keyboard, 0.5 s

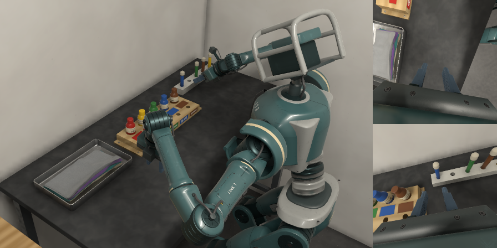R 91 918 1626, -62 65 44, 57 -1 82, 36. L -63 860 975, -4 96 26, 82 18 -54, 38. Base. Camera 1031, 2 58 81, 100 -4 0

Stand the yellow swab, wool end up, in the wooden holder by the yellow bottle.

R> d44 w100
